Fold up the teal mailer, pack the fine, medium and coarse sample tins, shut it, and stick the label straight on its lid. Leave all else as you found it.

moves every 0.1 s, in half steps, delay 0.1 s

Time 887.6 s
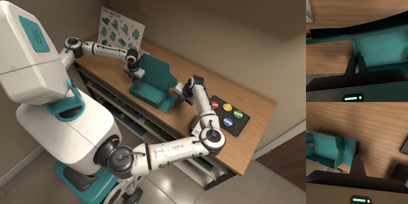C557 R535714391474595516580531449000e557644305 L474724429499600500584501446009e401642429

hold
hold
hold
R496498502500498500522
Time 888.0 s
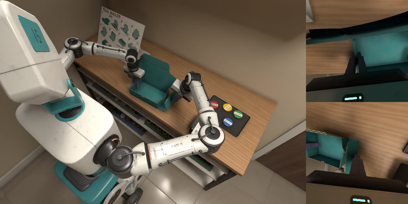C557 R533713392473595517580532450000e557643306 L474724429499600500584501446009e401642429

R494494504498498498540
R490490507498500496540
R487486509498500496540
R473484518498500496532
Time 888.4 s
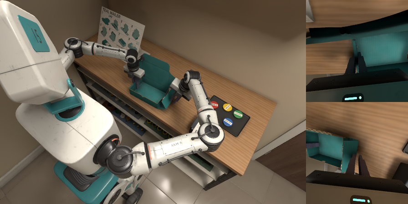C557 R532711393475596516581530449034e556642308 L474724429499600500584501446009e401642429

R462486525498500496500e488484533
R456494529e486484535
R456504529
R460514525
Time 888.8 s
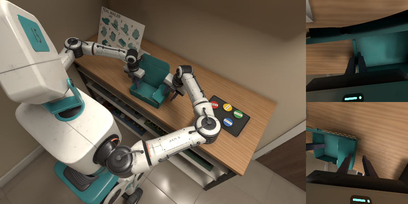C557 R522708399476596515581529449045e553639315 L474724429499600500584501446009e401642429

R467522520498500496500
R469530518493500492500
R479532513491500487500
R488530507489500479500
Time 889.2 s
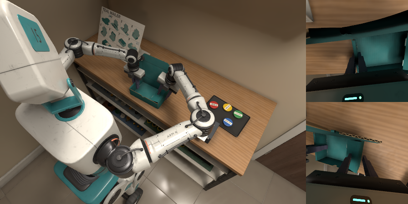C557 R516713403481597512583523449044e550640323 L474724429499600500584500446009e401642429

R498526502486500477489
R504524500487500479500
R508524497489500483477
R510522497493500486500
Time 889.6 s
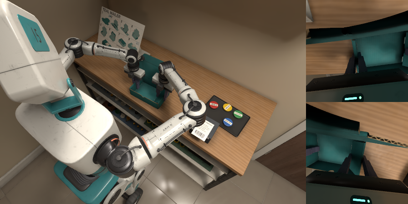C557 R517718402497600502585504447023e544639331 L474724428499600500584501446009e401642429

R500522500495498492490
R504518498498498498490
R502512498500498502491 L502510496
R504510498 L504510496
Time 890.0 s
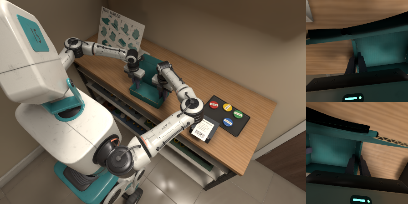C557 R518719401501600500585500447013e543639332 L474724428499600500584500446009e401642429

R502508498
R502508498
hold
hold
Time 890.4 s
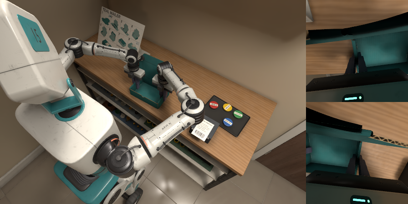C557 R518719401500600500585500447012e544639332 L474724428499600500584500446009e401642429

hold
hold
hold
L502508498500500500517
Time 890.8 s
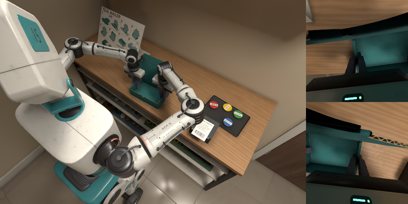C557 R519719401501600500585500447011e544639332 L474724428499600500584500446009e401642429

L502496500500498500500
L502482500498496498500
L502480502
L500486502
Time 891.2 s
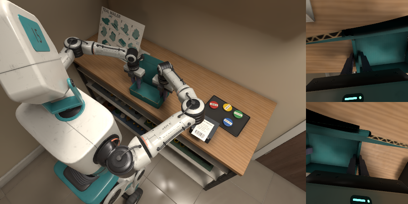C557 R519719401500600500585500447010e544639331 L474721428500600499585499448026e400641429

L500458502
L500422500500500500474
L505418490498500494500
L512436477493502486500e476474502
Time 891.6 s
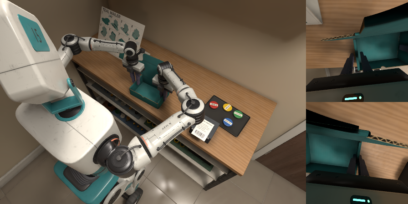C557 R519719401501600500585500447010e544639331 L475707427502600499585497448026e398636429

Re498496502 L518456467488502477500e462486505
L523470456486504471500
L525476454486504469500
L527480456486502469500
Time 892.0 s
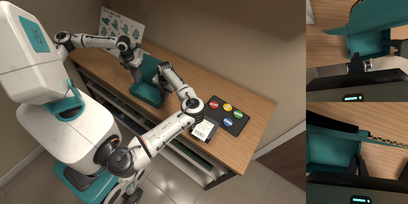C557 R519719401501600500585500447009e544638332 L479699419522597490581476447000e389635430

L533488460486502467500
L539496461486504467500
L544502465484504469500
L546504467484504469500
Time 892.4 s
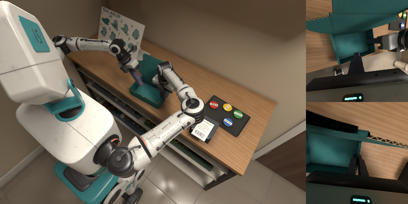C557 R519719401501600500585500447009e544638332 L488698410545587479571451449000e383642431

L548506469486502467500
L550506469488502467500
L548506467486504469500e494542496
L548506467486504469500e498546494
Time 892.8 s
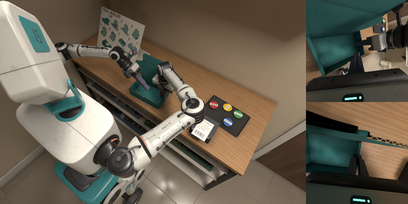C557 R519719401501600500585500447009e544638332 L499699402564571469555430454000e381652430

L548508469486502467500e499552492
L550510471486502469500
L560520476490502477500
L565530480495500486500
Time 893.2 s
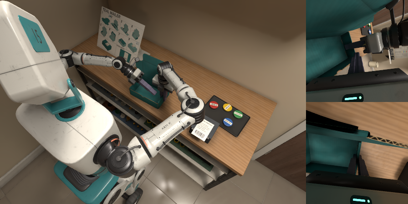C557 R519719401501600500585500447009e544638332 L510701396576552462537416460000e384664428

R498510500 L541536487498500494500
R498514500 L512536497
R498518500 L500530502
R498524500 L496534504
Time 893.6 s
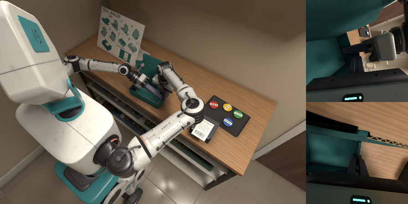C557 R519719401501600500585500447009e544638332 L516706394579548461533414462000e388669426

R498528500 L496540504
R498528500 L496542504
L498538502
R498522500498500502500
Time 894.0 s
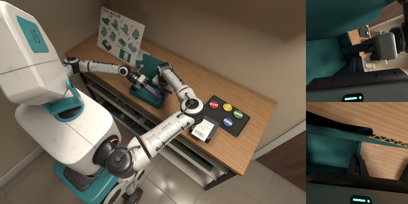C557 R519721401501600501585500447010e544639332 L516707394579546461532413462000e387671426

L498536502
R498520500
hold
hold
R498510500498500500517 L484500507
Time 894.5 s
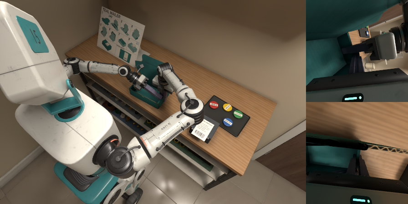C557 R519721401501600501585500447010e544639332 L516707394579546461532413462000e387672426

R498504498 L469468512503502508500e475460516
R500502498 L441450520
R500494498 L428450525500500502534
R500452500 L434466529488494507500
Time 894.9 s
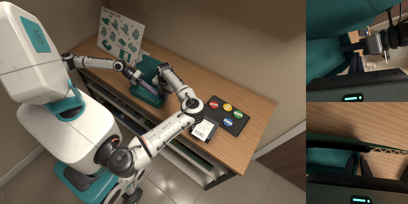C557 R518721401501600500585499447027e544639332 L504699398578549461535414462000e377665428

R504410500 L448476534475488514500
R518404493502498500500e508450477 L456480535469486516500
R537420481506494500540e519456461 L456482537467486516500
R566456467510490497540 L456482537467486516500
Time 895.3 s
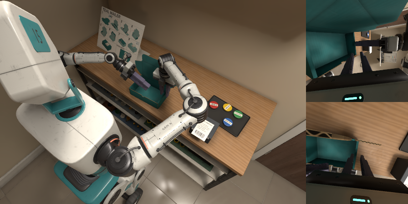C557 R523702399501600503586500449048e546629326 L494694406577549458547413485034e367662427

R591488458512488495524 L458484537469486516500
R603504459514486495500 L460484535469486514500
R604508467514486493500 L458482535469486514500
R605510481514486493500e524512434 L456482537469486516500e474482496
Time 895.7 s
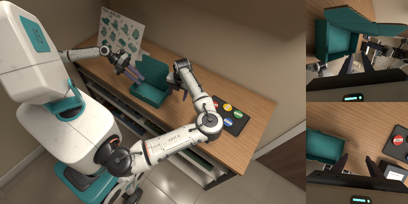C557 R544701390504599513591502458072e555632308 L484690414576547455557419512034e360660426

R608512491514486493500e516512447 L458482537469486516500e476482496
R610514499514486493500e511518459 L458482537467486514500e480486495
R610514503514486495500e508520469 L458482537467486514500
R611514505516486493500e506520478 L460482537469486516500
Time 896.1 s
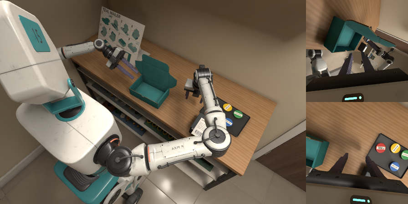C557 R569703390506597524595502468072e558635298 L475685423576544452563432537034e354656424

R611514505516486493500 L466480536469486516500
R608514503514484493500 L478478536469486516500
R600512503514486493500 L488476537469486516500
R562508504510492495500 L502472536469486514500
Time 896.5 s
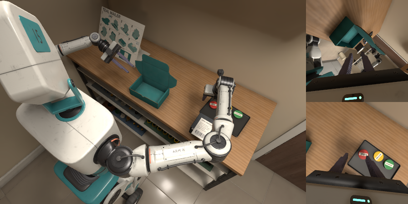C557 R592706390507593535598501479072e558640297 L469680431576542450565452559034e354654425

L512470535469486514500
R500500502 L520468535469486516500
L529464536469484516500
L533464536471484514500
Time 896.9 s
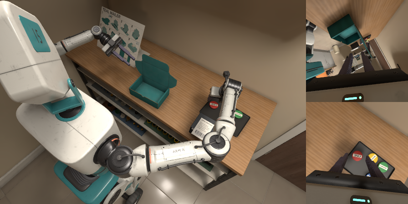C557 R595707390507593537598500480072e558641297 L473673439577539449562476575034e362652428

L531464536471486514500e545498509
L531464536469486514500e555506510
L530468532471486514500
L519482519483490509500
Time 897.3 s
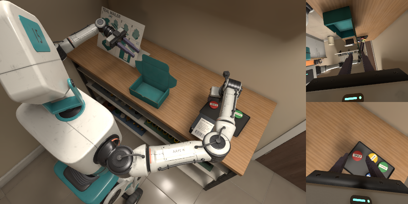C557 R595707391507593537598500480072e558641297 L480665446578535448555501584034e373651430

L507492508
hold
hold
hold
hold
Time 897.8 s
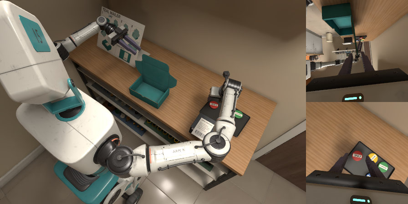C557 R595707391507593537598500480072e558641297 L481664447578535449553504585034e374651430

L498500498
L496498498
R500498500
hold
hold
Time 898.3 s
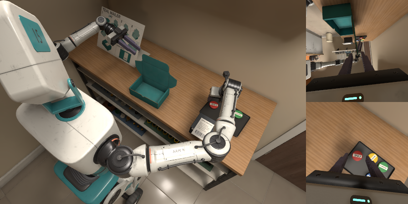C557 R595706391507593537598500480072e558641297 L480664447579535449553504585034e374651430

hold
R503526508
R507550518
R507556520
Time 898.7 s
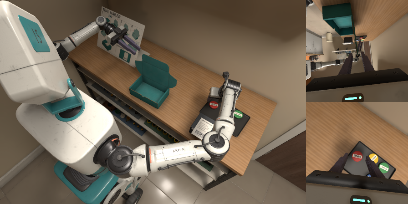C557 R596712392507593537598500480072e558643300 L480664447579535449553504585034e374651430

R505548518
R505538514
R503528510
R500514506e499500510
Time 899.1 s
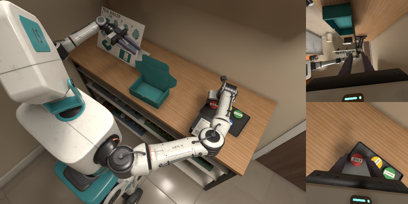C557 R597721396507593537598500481072e557648305 L481664447579535449553504585034e374651430

hold
hold
R500500500500500500468
hold
hold
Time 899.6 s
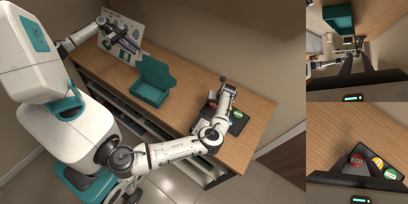C557 R597721396507593537598500480072e557647305 L480664447579535449553504585034e374651430

R500500500
hold
hold
R500494500
R494456498
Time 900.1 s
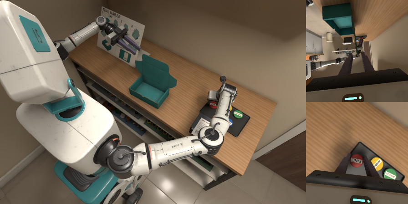C557 R597721396507593537598500481052e557647305 L480664447579535449553504585034e374651430

R484418497
R451424493500504500500
R419454489500510500500
R403476487498510500500e505472458
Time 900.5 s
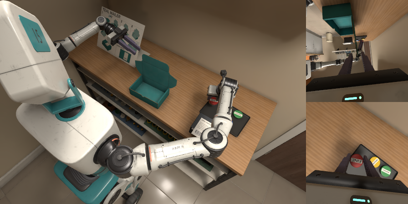C557 R589707395509592537598499478052e558640298 L480664447579535449553504585034e374651430

R397484485498510502500e502474472
R393486485500510502500
R393488487500510502500
R395486491498510502500
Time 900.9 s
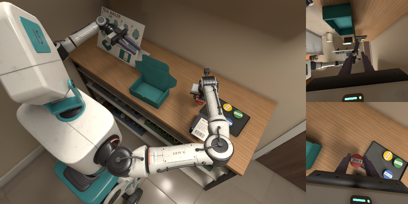C557 R566703392512592536595499470052e559636292 L480664447578535449553504585034e374651430

R395488495498510502500
R394492505500510502500
R395496519500510502500e490484555
R402500533500510500500e483482573
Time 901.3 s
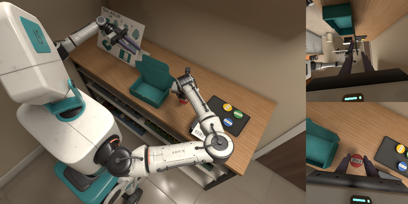C557 R543701392515593535593500462052e557633299 L481664447578535449553504585034e374651430

R405502545500510500500e474484588
R407504550500510502500e466490593
R409504554500510502500e458492593
R409506554500510502500e450496594
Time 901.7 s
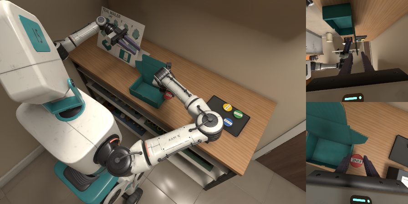C557 R522701402517593533589499455052e550630320 L480664447578535449553504585034e374651430

R409506554500510500500e444500590
R409506554502510500500e436500587
R415504552502508500500
R448502532
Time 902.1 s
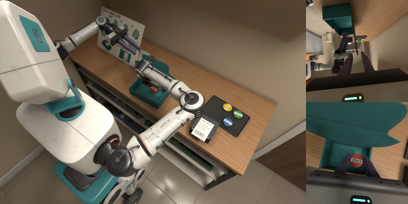C557 R501703414520593532585499448052e536630339 L480664447578535449553504585034e374651430

R483500509502502502500
hold
hold
hold
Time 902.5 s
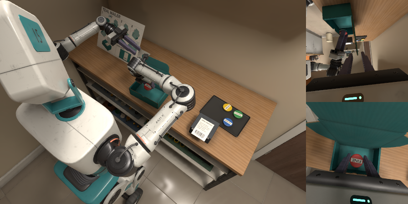C557 R497703416520593532584500446052e535630340 L481664447578535449553504585034e374651430

hold
R500538500
R500572500
R500574502500502500500
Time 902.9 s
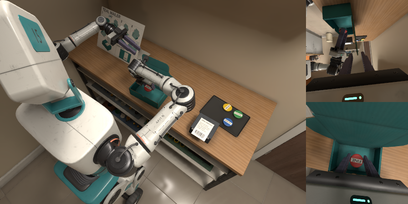C557 R497711416520593532585500447052e534635341 L480664447579535449553504585034e374651430

R500560500e495526508
R500542500
R500526500500498500510
R500512500
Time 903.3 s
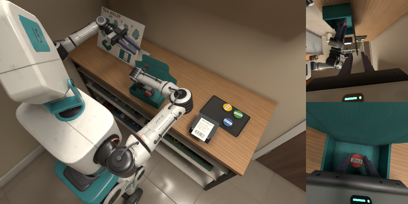C557 R497721416520593532584500446052e534639342 L480664447579535449553504585034e374651430

R500504498500500500500
hold
R500492500
R498452500
